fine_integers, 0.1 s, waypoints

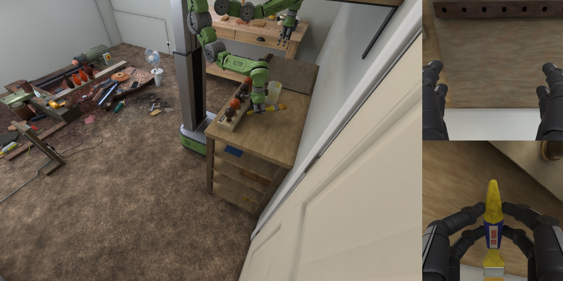R 529 -313 877, 10 16 -98, -58 81 7, 17, tips 19 -15 146, 18 18 146, -18 18 146, -18 -16 146. L 477 323 1051, 0 0 -100, 2 100 0, 126, tips 19 74 147, 18 -74 147, -18 -74 147, -18 74 147. Base. Camera 676 -1139 1514, -31 59 -75, 88 48 1
52865,-31253,87678,-9085,28485,1848,1695,1905,-1504,14559,1842,1792,14566,-1842,1806,14571,-1842,-1637,14579,47742,32307,105124,-299,-31365,61,12610,1855,7422,14689,1842,-7437,14678,-1842,-7437,14701,-1842,7410,14680,0,0,0

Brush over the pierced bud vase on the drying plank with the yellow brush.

52344,-28402,89117,-6956,28604,2894,234,1867,1462,12859,1842,-2419,11925,-1842,-2473,11914,-1842,2506,11926,47806,32351,105081,-299,-31368,80,12610,1854,7414,14692,1842,-7352,14688,-1842,-7431,14706,-1842,7402,14686,35,-32,-6
